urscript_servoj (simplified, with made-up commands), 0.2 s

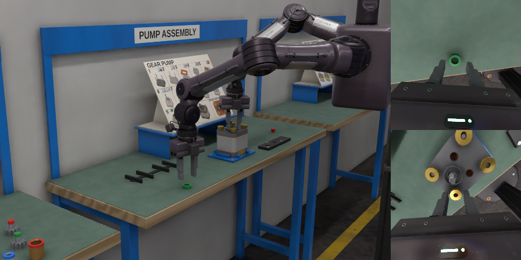R joints 113 -6 -128 78 -53 29 49, 507 50 983, 1 1 -100, -79 -62 -1, 30. L joints 98 53 -125 77 -63 11 -90, 522 407 898, 0 0 -100, -42 -91 0, 43. Torso joints 791. Base. Camera -177 1721 1444, 44 -86 -26, -89 -46 1
right: servoj([1.9668, -0.1101, -2.2347, 1.3647, -0.9310, 0.5105, 0.8480])
right: rq_move(184)
left: servoj([1.7111, 0.9317, -2.1854, 1.3389, -1.0932, 0.1903, -1.5784])
left: rq_move(155)
set_torso([0.791])
set_base([0.000, 0.000, 0.0000])

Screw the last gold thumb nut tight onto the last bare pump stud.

right: servoj([1.9649, -0.1131, -2.2398, 1.3580, -0.9257, 0.5179, 0.3406])
left: servoj([1.7083, 0.9304, -2.1856, 1.3371, -1.0902, 0.1901, -1.5782])
set_torso([0.793])
set_base([0.000, 0.000, -0.0002])
